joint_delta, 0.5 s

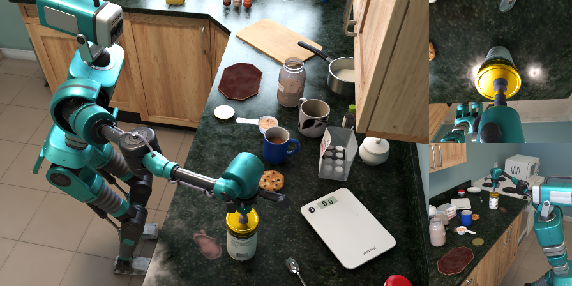R joints 132 48 -101 18 -88 101 -31, 520 -510 141, 1 0 -100, 0 -100 0, 0. Torso joints 411. Camera 493 -1089 1012, -4 70 -72, 100 3 -3

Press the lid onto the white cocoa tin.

R461520508527511469512500
